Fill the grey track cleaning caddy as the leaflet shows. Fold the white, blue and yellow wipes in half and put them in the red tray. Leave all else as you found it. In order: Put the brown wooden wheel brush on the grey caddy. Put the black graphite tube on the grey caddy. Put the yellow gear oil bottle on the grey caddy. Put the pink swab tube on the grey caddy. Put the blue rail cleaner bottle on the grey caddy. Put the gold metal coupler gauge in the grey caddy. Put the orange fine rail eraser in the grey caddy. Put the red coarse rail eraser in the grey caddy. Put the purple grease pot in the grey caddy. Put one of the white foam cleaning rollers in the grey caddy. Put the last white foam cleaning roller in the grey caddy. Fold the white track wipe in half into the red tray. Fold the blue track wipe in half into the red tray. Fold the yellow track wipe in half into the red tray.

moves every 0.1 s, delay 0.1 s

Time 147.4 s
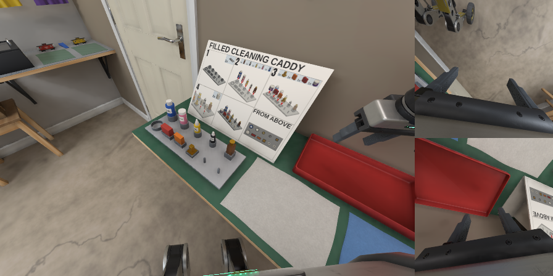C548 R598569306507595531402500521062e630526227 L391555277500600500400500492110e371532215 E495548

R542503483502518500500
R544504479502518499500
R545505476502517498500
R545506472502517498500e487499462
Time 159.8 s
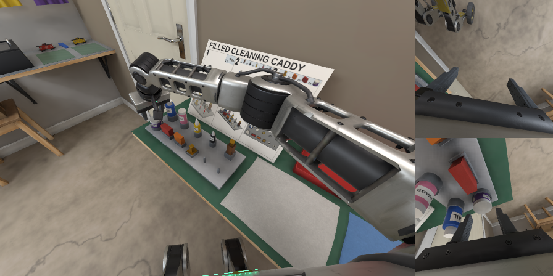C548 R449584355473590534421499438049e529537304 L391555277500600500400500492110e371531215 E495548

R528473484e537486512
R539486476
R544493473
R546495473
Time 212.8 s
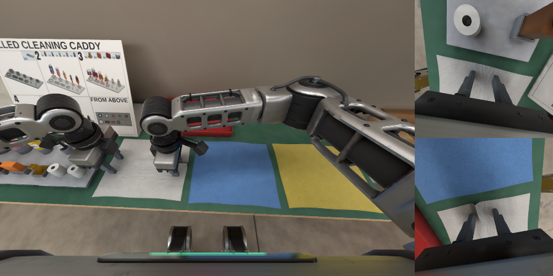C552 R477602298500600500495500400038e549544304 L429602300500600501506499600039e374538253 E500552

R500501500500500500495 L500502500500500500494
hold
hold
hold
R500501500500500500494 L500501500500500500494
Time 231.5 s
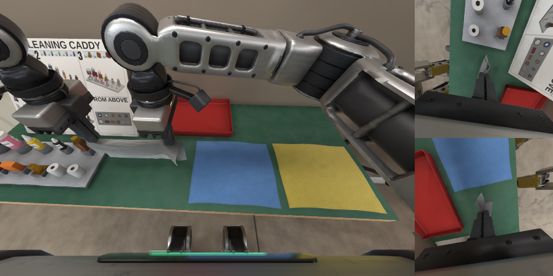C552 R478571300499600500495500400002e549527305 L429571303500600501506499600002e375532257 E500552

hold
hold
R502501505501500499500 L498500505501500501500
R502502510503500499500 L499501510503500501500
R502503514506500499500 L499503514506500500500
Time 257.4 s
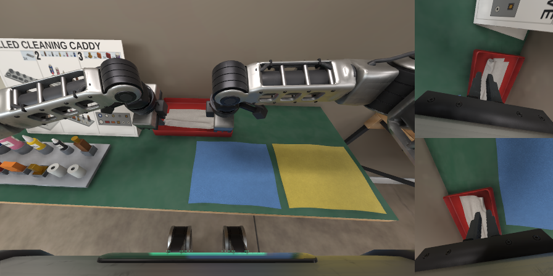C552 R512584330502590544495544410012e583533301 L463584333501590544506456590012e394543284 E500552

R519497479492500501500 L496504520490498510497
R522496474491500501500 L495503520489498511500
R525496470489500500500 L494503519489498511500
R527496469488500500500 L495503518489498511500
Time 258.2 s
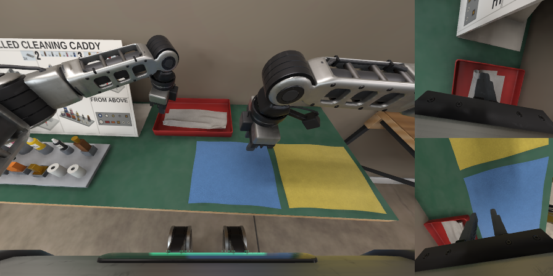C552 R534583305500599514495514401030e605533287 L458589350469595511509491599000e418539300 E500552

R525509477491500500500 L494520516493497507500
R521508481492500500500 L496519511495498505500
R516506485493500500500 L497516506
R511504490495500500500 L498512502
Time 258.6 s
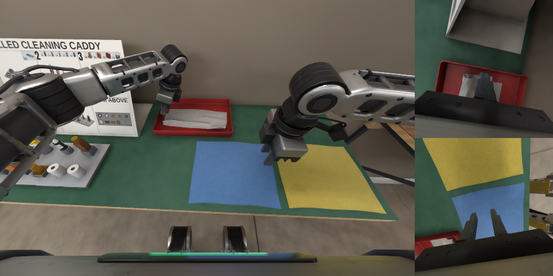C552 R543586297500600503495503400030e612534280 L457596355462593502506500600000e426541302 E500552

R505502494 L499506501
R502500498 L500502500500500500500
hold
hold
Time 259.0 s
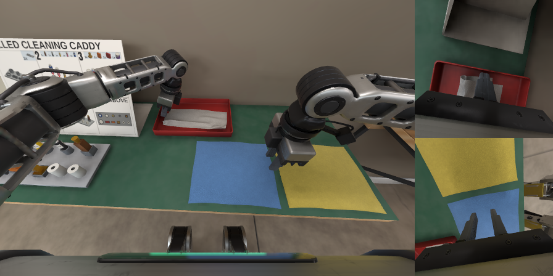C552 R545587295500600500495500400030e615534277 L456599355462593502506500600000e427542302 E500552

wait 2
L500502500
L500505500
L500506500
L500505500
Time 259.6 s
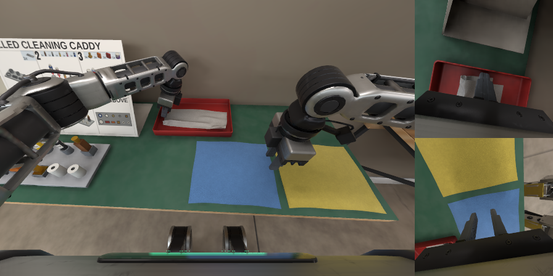C552 R545587295500600500495500400030e615534277 L456600355462593502506500600000e427543302 E500552

hold
hold
L500504503
L500504505
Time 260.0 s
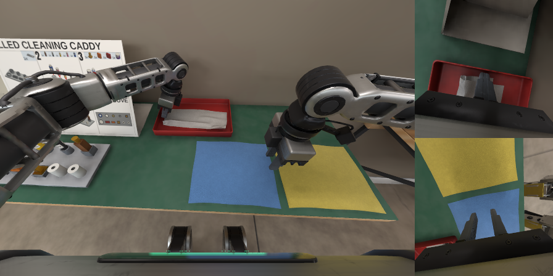C552 R545587295500600500495500400030e615534277 L456600355462593502506500600000e427543302 E500552

L500503508
L500503510
L500504510
L500503509
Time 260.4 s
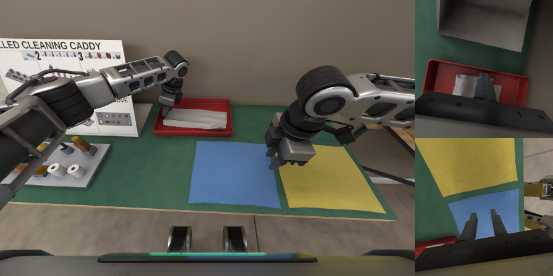C552 R545587295500600500495500400030e615534277 L457600358462593502506501600000e430543303 E500552

L500503509
L500503508
L500503506
hold
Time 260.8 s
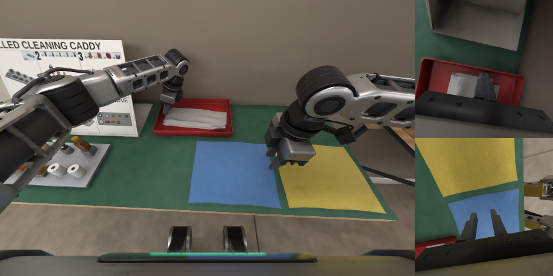C552 R545587295500600500495500400030e615534277 L457600360462593502506501600000e432542304 E500552

hold
hold
L500497501
L501491499501500500530
L505484493501500499500
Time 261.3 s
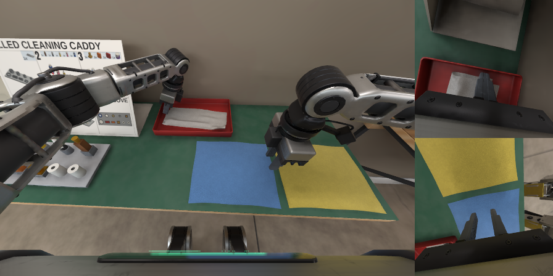C552 R545587295500600500495500400030e615534277 L457599360462593502506500600000e433542303 E500552

L509480486501500497500
L513479479502501494500e479493496
L516479473503501491500e474494494
L519479468503501490500e475490494
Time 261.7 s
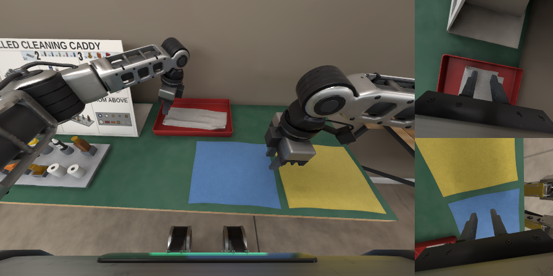C552 R545587295500600500495500400030e615534277 L461591353468595505507497600030e427540303 E500552

L522482464502501491500e481490495
L526488462500500491500e488489497
L528494461499500491500e492491498
L528499461498500492500
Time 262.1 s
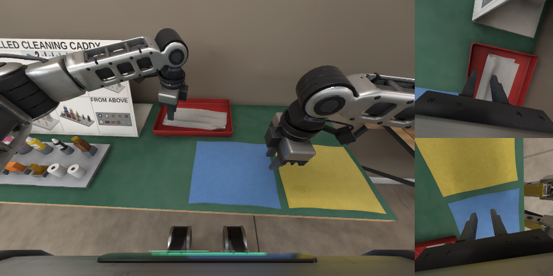C552 R545587295500600500495500400030e615534277 L471584338481598508507493600030e418536300 E500552

R500501500 L529502461498500493500
R500503500e500498500 L530504462498500493500
R500507500e500499500 L529505462498500493500
R500509500 L528506461497500493500
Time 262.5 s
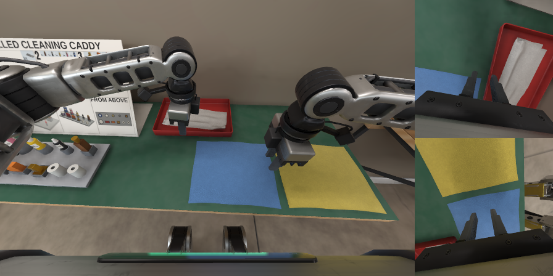C552 R545588295500600500495500400030e615534277 L484585322492599506507494600030e418537300 E500552

R500512500499500500500 L526509461497499493500
R500515500 L521515465497500495500
R500516500 L515521470497500498500
R500515500 L509522476497500500500
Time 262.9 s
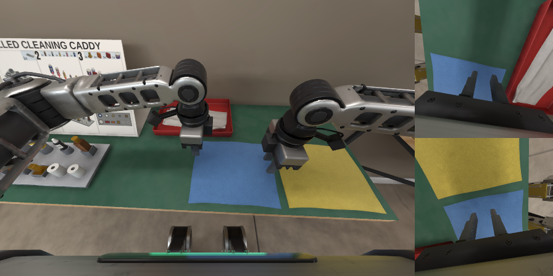C552 R545593295500600499495499400030e615536277 L493590306500600502506498600030e421542301 E500552

R500514499499500500500 L506521480497500500500
R500511500 L503517486
R500508500 L502512490499500500500
L501506495499500500500
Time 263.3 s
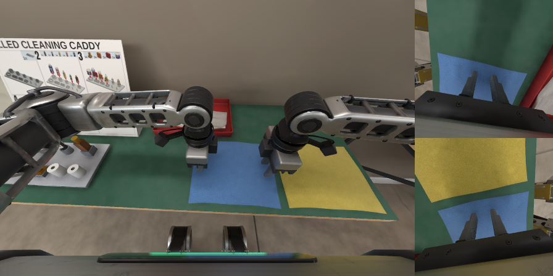C552 R545599295500600498495498400030e614538277 L496598298500600499506501600030e424548300 E500552

hold
R500500500
L500500500
R500501500 L500501500
R500504500 L500504501
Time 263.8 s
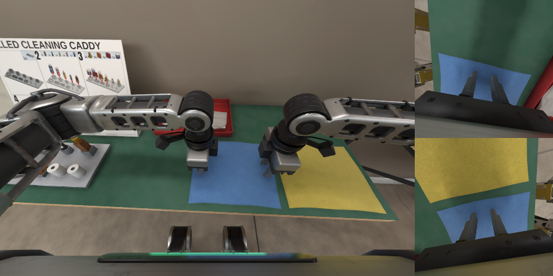C552 R545599295500600498495498400030e614539277 L496599297500600498506502600030e424549300 E500552

R500507500 L500507501
R500508500 L500508501
R500507500 L500506500
L500503500
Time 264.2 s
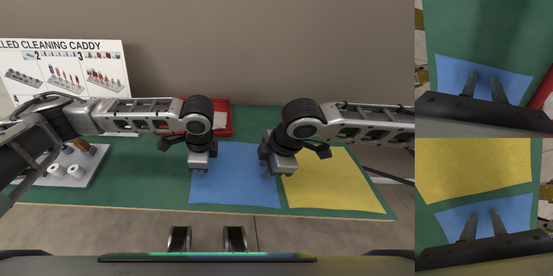C552 R545602295500600498495498400030e614540276 L496602298500600498506502600030e424551299 E500552

hold
hold
R500502499499500500495 L500503499500500500495
R500502498499500500491 L500503498500500500491
L500502496
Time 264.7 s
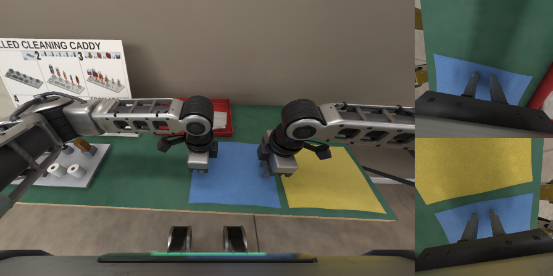C552 R545602295500600499495499400022e614540276 L496602298500600500506500600022e424551299 E500552

R500502496499500500496 L500502495499500500496
R500502495 L500503495
R500502495499500500495 L500503496498500500495
R500502495 L500503495
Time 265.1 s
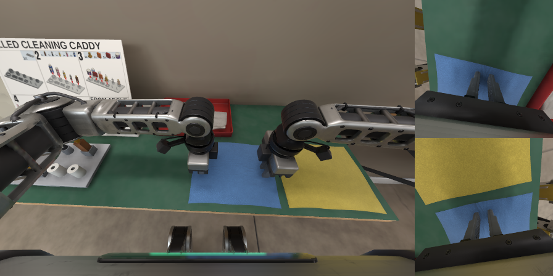C552 R545602294500600499495499400014e614540276 L496602297500600500505500600014e424551299 E500552

R500502495499500500496 L500503495499501500496
R500502495 L500503494
R500502495499500500496 L499503494499500500496
R500502494 L499503493
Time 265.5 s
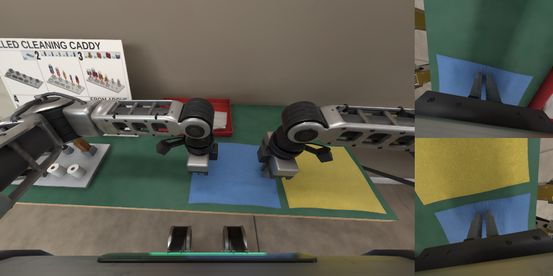C552 R545602293500600499495499400003e614540276 L496602296500600500506500600003e424551299 E500552

R500502494499500500497 L499503494498500500497
L499503494
hold
R501502497 L500503497499500501500
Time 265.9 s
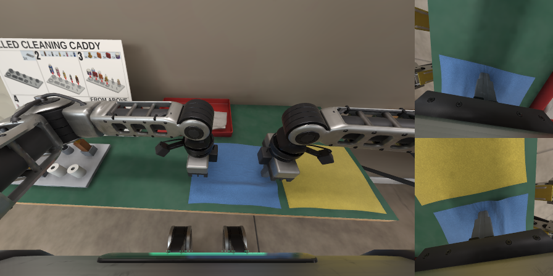C552 R544602292500600499495499400000e615540276 L496602295500600499506501600000e424551299 E500552

hold
hold
hold
R501502500 L500502499500500500500
R501502503500500500500 L500502501
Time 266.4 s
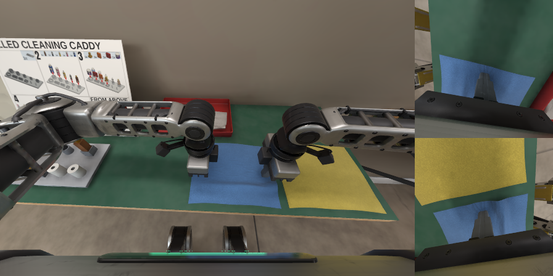C552 R545602292500600499495499400000e615540276 L496602295499600499506501600000e424551299 E500552

R501502506 L500502503
R501502508 L500502505
R501502509 L500502506
R501501509 L500502506
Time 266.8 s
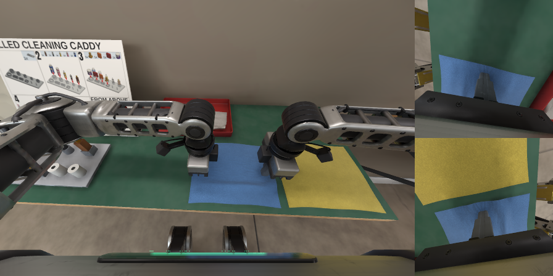C552 R545602294500600499495499400000e614540276 L496602296499600499506501600000e424551299 E500552

R501499506 L500500504
R500496503501500500540 L500497503501500500540
R500495500501500500540 L500496502501500500540
R500496499500500500529 L500496501500500500540
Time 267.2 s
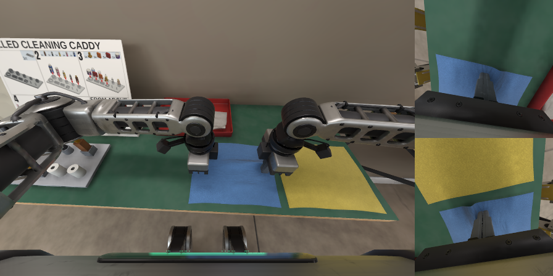C552 R545601295500600499495499400015e614540276 L496601297499600499506501600000e424551299 E500552

L500498501500500500517
R500500499 L500500502
hold
hold
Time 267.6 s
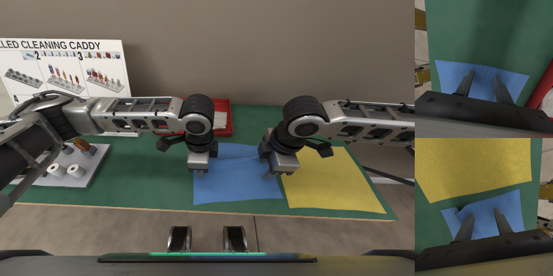C552 R545600295500600499495499400044e614540276 L496600297499600500506500600044e424550299 E500552

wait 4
R500501499
hold
R500500500
hold
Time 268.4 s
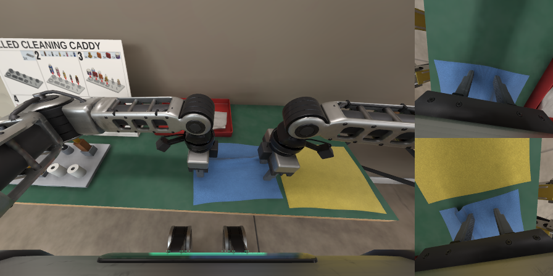C552 R545601295500600499495499400044e614540276 L496600297499600500506500600044e424550299 E500552

R500500500
R500503499
R500505499501500500500
R500505499
R500504499
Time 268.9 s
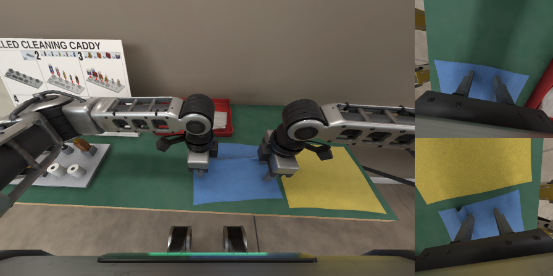C552 R545602294500600500495500400044e614540276 L496601297499600500506500600044e424550299 E500552

hold
hold
R500502496
R500502493
R499502489
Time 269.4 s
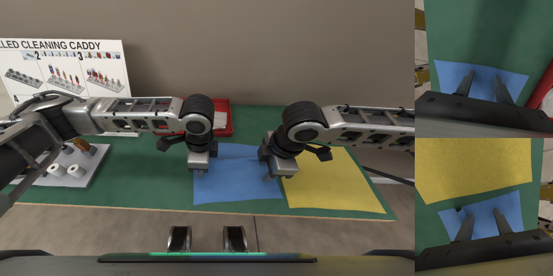C552 R545602294500600500495500400044e615540276 L496601297499600500506500600044e424550299 E500552

R499502488
R500502487
R500502487
R500502486
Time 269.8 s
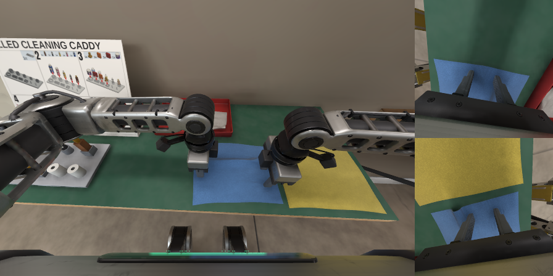C552 R545602290500600501495501400044e615541275 L496601297499600500506500600044e424550299 E500552

R499502487
R499502489
R500502491
R500499494
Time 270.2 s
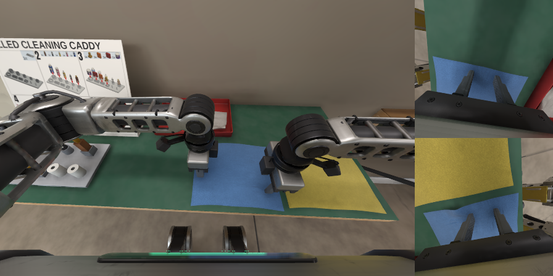C552 R544602285500600501495501400044e615541274 L496601297499600500506500600044e424550299 E500552

R500497497
R500494501e499494502
R500494503
R501496508
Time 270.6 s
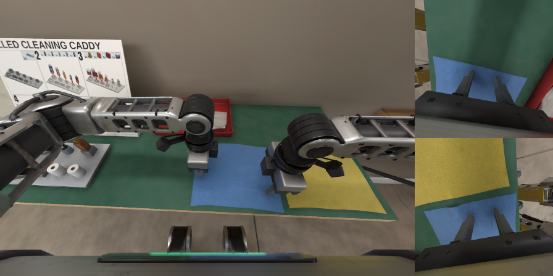C552 R544600285500600500495500400044e616541274 L496601297499600500506500600044e424550299 E500552

R501498514
R501500516
R500502515
R500501510
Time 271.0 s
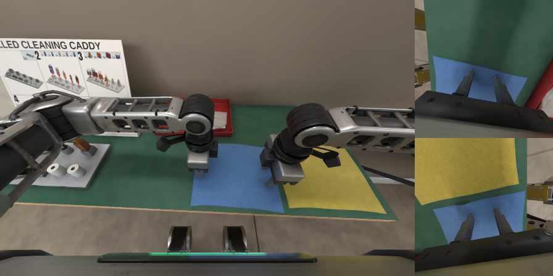C552 R545600290500600500495500400044e615539275 L496601297499600500506500600044e424550299 E500552

hold
hold
hold
R503501500 L503499497
R506502501499500500500 L505499494
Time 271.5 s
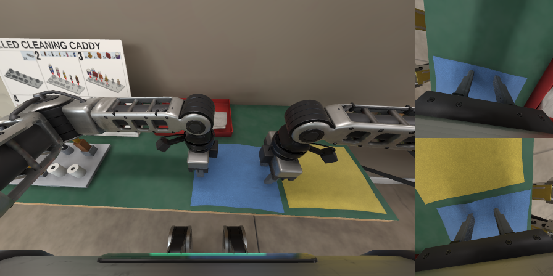C552 R545600292500600500495500400044e615539276 L496601297499600500505500600044e424550299 E500552

R505504501 L504502495
R502505501 L501505498
R500506500 L500506500
R500506500 L500505500e498499500
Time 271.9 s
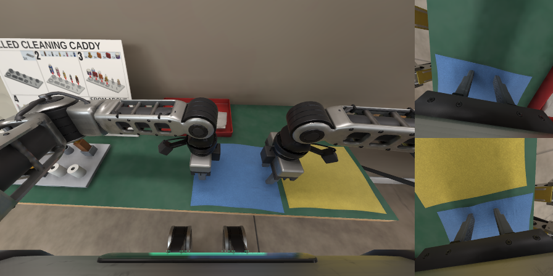C552 R546602292500600499495499400044e616540274 L497602296499600500506500600044e426551300 E500552

L499503500
hold
L500503500499500500500
hold
R500503499500500500495 L500503500499500500495
R500503498
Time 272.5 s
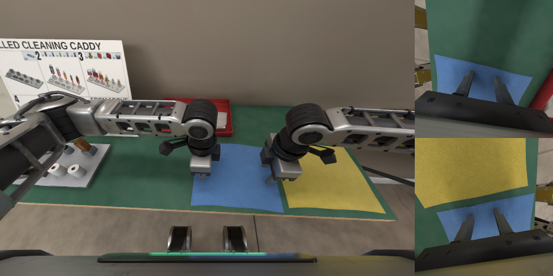C552 R546602293500600500495500400044e616540274 L498602296500600500506500600044e426551300 E500552

R500503497499500500491 L499503498500500500491
R500503497
R500503497499500500496 L499503496499500500495
R500503496 L499503495
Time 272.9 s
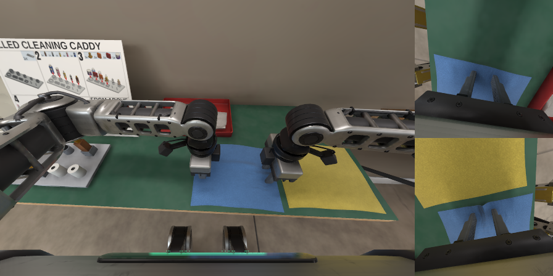C552 R546602292500600500495500400035e616540274 L497602296500600501505499600035e426551300 E500552

R500503496 L499503496
hold
R500503496
hold
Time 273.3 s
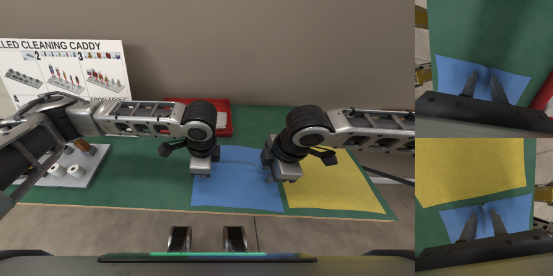C552 R546602291500600500495500400030e616540274 L497602295500600501505499600030e425551299 E500552

hold
R500503495499500500494 L499503495499501500495
R500503494 L499503494499501500491
R500503494499500500492 L499503494
R500503494499500500491 L499504495499500501493
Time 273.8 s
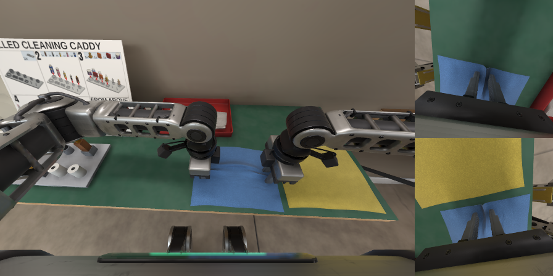C552 R546602290500600500495500400020e616540274 L497602294500600501506499600021e425551300 E500552

R500503495 L499504495
R500503495499500500495 L499503496499500500496
R500503494 L499503494
R500503495499500500496 L499503495499500500496
